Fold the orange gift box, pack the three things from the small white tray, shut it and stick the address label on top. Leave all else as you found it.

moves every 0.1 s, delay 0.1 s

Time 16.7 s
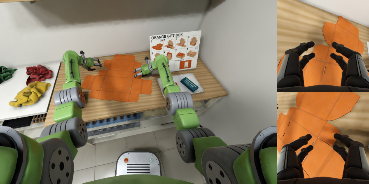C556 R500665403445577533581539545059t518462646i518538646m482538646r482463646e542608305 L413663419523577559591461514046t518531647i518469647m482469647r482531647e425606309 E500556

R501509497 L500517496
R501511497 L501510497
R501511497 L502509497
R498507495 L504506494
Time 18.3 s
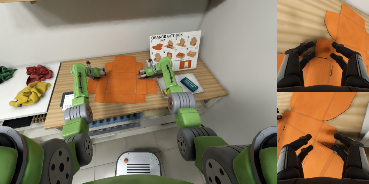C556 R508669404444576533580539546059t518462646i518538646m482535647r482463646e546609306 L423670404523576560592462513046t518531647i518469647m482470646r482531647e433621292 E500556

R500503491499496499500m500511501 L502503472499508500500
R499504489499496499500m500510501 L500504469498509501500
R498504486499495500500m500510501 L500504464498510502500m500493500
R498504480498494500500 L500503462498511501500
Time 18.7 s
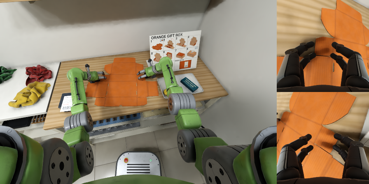C556 R507669400444577530578537550059t518462646i518538646m482540647r482463646e545609304 L423670393529576558593464500046t518531647i518469647m482473646r482531647e433625284 E500556

R500505477498493499500 L501503463498513501500m500491501e499508486
R501506477498493499500 L502503464498514502500m500490501
R501506476498493499500m500503500 L503505464498515502500
R503506471497492499500 L505505462498517502500m500494500
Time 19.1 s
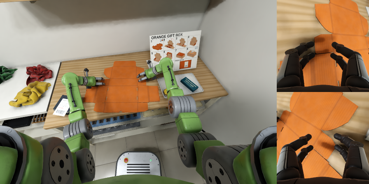C556 R507668393443579524574535558059t518462646i518538646m482543647r482463646e546611301 L425669380538577551592467481046t518531647i518469647m482469647r482531647e433627278 E500556

R505506465497490499500m500501500 L505506457497519503500
R506506462497490499500m500501501 L507506455498520502500
R507505462497490499500m500500501 L508506457498521502500
R507505463497489499500m500500501 L508507458498521501500m500499501
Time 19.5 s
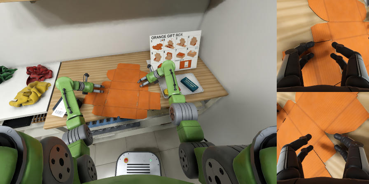C556 R509668381443580517567534566059t518462646i518538646m482542646r482463646e547614293 L427669366546579542587471459046t518531647i518469647m482463646r482531647e434628272 E500556

R506506463498489499500m500498501 L508508459498521501500m500502501
R506506463498489499500m500497501 L507508458498521501500m500506501
R506506463497490499500m500496501 L507509458498520501500m500510500
R505505471497492499500m500498501 L505508468498516500500m500512500
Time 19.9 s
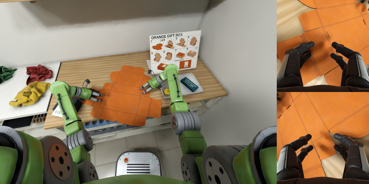C556 R512669367444582508558532575059t518462646i518538646m482539647r482463646e548616283 L429669350552581528572476435046t518531647i518469647m482460647r482531647e436628266 E500556

R503504481498495500500 L504507478497511499500m500511500
R502504487498496500500 L503506485497507498500m500508500
R502504488498497500500 L503506487498506499500
R502504491498498500500 L503505491498504499500m500503501
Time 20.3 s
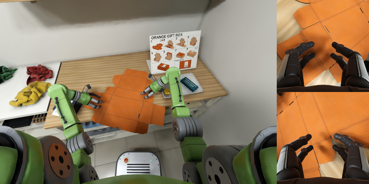C556 R513669360444583503552532579059t518462646i518538646m482536647r482463646e548616280 L430670342555581520562477425046t518531647i518469647m482471646r482531647e437627265 E500556

Rm500503500 L502504494498502499500
L502504496m500500502
Lm500499501
R499501496498500501500 L502503498
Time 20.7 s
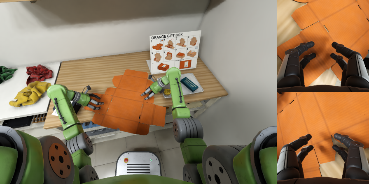C556 R514669358444583502551532579059t518462646i518538646m482536646r482463646e548616280 L430670341555581518559477423046t518531647i518469647m482472646r482531647e437627265 E500556

R492492490498497502500m500504501 L503494502m500498501e498500504
R482483482499494503500 L504485509498498500500m500497501
R471483475500491505500 L507485520499496501500
R463491468499489506500m500498500e492504487 L509492528499495502500e498496509
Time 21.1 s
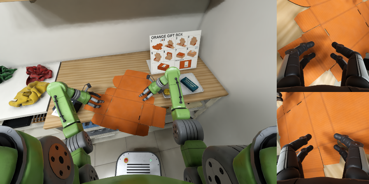C556 R507664352441581497544535583059t518462646i518538646m482540647r482463646e547615276 L432666345554582518562476425046t518531647i518469647m482470647r482531647e436626267 E500556

R460497465498488507500 L511498532499495502500
R459498465498487507500 L511498534499494503500
R459497466498487507500 L511498534500494503500
R459497466498487507500 L511499531500494503500
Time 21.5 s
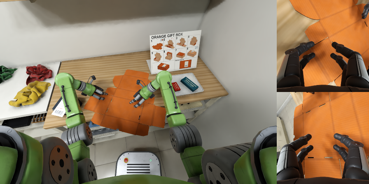C556 R489663337436575484525540588059t518462646i518538646m482539647r482463646e543616271 L436665359550584521568477431046t518531647i518469647m482470647r482531647e436623276 E500556

R459497465498487507500 L507499518
R462499467498488506500 L503499506
R476504478498492504500 L501504499
R492510491 L501509498
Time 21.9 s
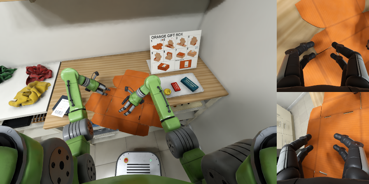C556 R474663325434570472508543590059t518462646i518538646m482539647r482463646e540617269 L438665364548585522570477433046t518531647i518469647m482470647r482531647e436623279 E500556

R500513499 L501513498
R501512500 L501512498
R501507500 L500507492
R501503498 L498502484
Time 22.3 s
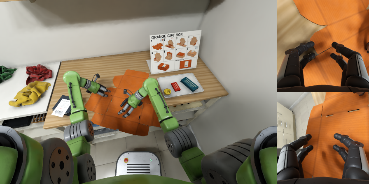C556 R474667325434569472507543590059t518462646i518538646m482536647r482463646e540619269 L438670363548585522571478433046t518531647i518469647m482470647r482531647e436625277 E500556

L495501480m500499500
R501502497500500500500m500502500 L492501480
L490502480
Rm500505500 L490502481m500498500
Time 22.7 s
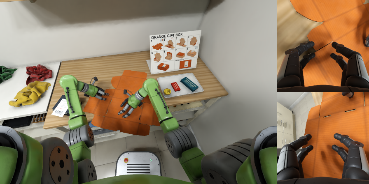C556 R474667325434569472507543590059t518462646i518538646m482534646r482463646e540619269 L435670356548585523571478433046t518531647i518469647m482470647r482531647e437626272 E500556

L491501480
Rm500507501 L492501479
L493501479
Rm500508501 L494501479
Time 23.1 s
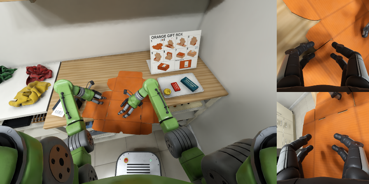C556 R474667325434569472507543590059t518462646i518538646m482535646r482463646e540619269 L431670347548585523571478433046t518531647i518469647m482469646r482531647e438627266 E500556

Rm500508501 L494502478
Rm500509501 L495501480
Rm500509501 L497502486
Rm500509501
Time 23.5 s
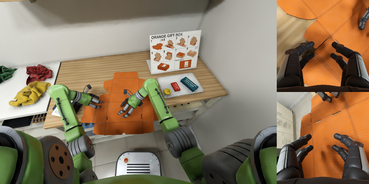C556 R474667325434569472507543590059t518462646i518538646m482536646r482463646e540619269 L429670341548585523571479433046t518531647i518469647m482467647r482531647e439627262 E500556

Rm500509501
Rm500509501 Lm500501500
Rm500510501
hold
R500502500
R500502502m500511501 L500502497m500502501
R499502505 L500502496
